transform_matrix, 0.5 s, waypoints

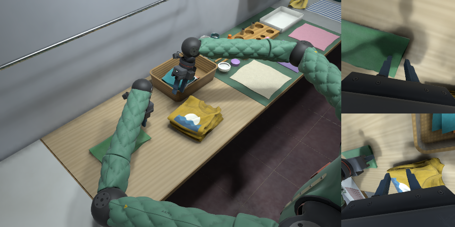R 818 -133 151, 1 34 -94, 0 -94 -34, 43. L 859 70 33, 0 13 -99, 0 -99 -13, 34. Base. Camera 144 620 1027, 48 -51 -71, -71 -70 2
right matrix: 1.000 0.001 0.005 0.818 -0.001 -0.941 0.340 -0.133 0.005 -0.340 -0.940 0.151; gripper: 0.043
left matrix: 1.000 -0.003 0.001 0.859 -0.003 -0.992 0.126 0.070 0.001 -0.126 -0.992 0.033; gripper: 0.034
base: 0.000 0.000 0.000

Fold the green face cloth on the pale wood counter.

right matrix: 1.000 0.001 0.005 0.818 -0.001 -0.941 0.339 -0.133 0.005 -0.339 -0.941 0.151
left matrix: 1.000 -0.003 0.004 0.858 -0.004 -0.992 0.124 0.069 0.003 -0.124 -0.992 0.017
